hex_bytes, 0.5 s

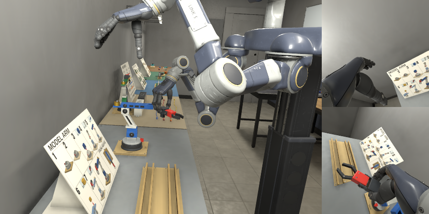R 26 313 1167, 1 100 0, -75 1 -66, 32, tips 15 21 125, 24 68 126, 6 68 125, -10 43 56, -22 42 51. L -115 33 749, -20 98 -2, 97 20 10, 96, tips 15 12 123, 21 -106 124, 4 -106 125, -13 -107 122, -28 -104 102. Base. Camera 1378, 1 25 97, 100 -5 0

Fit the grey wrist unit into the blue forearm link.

59676269F80E80D3F8D138008008008008008008008008008008008008008008008087FF7FF800800800000800800800800800800800800800800800800800800800800800800
